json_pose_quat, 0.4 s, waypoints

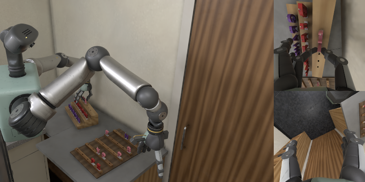R 501 -451 1297, 0 0 -100, 0 100 0, 126, tips 0 -75 145, 23 74 147, 0 74 147, -23 74 147. L 488 669 990, -8 0 -100, 99 12 -8, 7, tips 0 13 145, 23 -78 145, 0 -12 147, -23 -80 145. Base. Camera 101 -1130 2006, 38 81 -45, 92 -40 5
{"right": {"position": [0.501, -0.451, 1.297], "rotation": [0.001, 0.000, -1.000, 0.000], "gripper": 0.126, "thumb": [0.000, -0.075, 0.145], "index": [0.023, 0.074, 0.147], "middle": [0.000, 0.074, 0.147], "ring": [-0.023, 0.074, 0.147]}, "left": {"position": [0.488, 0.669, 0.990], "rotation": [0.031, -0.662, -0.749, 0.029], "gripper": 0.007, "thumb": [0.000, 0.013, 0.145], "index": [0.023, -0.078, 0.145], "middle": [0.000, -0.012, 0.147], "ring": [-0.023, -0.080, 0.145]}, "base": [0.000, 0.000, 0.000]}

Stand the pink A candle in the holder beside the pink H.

{"right": {"rotation": [0.001, 0.000, -1.000, -0.001]}, "left": {"gripper": 0.017, "thumb": [0.000, 0.018, 0.145], "index": [0.023, -0.081, 0.144], "middle": [0.000, -0.017, 0.147], "ring": [-0.023, -0.083, 0.143]}}
